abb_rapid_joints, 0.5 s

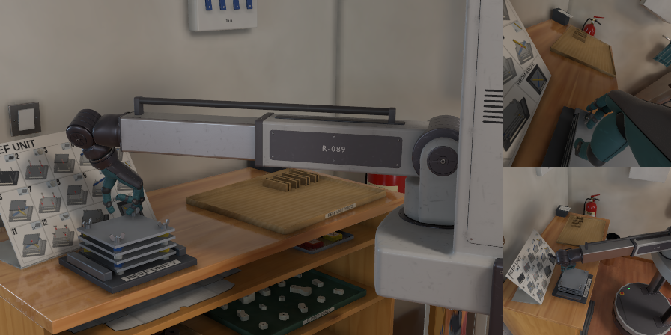R joints -10 91 280 -26 -105 136, 809 39 117, 22 3 -98, -58 -80 -15, 42, tips 15 27 122, 22 99 120, 6 67 123, -9 31 78, -19 32 70. Torso joints 684. Base. Camera -170 1301 627, 43 -87 -25, -90 -44 -1
MoveAbsJ [-9.9,91.1,280.2,-26.1,-104.8,136.0], vmax, fine, tool0;
g_MoveTo 41.8;
Set_thumb [15.3,26.6,121.8];
Set_index [22.5,99.4,120.4];
Set_middle [6.4,67.3,122.7];
Set_ring [-8.8,31.4,78.0];
Set_little [-18.5,32.4,70.0];
Set_torso [683.6];
Set_base [0.0,0.0,0.0];

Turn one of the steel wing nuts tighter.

MoveAbsJ [-9.9,93.3,255.5,-29.6,-100.1,118.4], vmax, fine, tool0;
g_MoveTo 40.7;
Set_thumb [15.3,26.7,121.8];
Set_index [22.6,95.3,121.5];
Set_middle [6.4,68.4,122.7];
Set_ring [-8.2,31.0,77.7];
Set_little [-18.1,32.2,70.0];
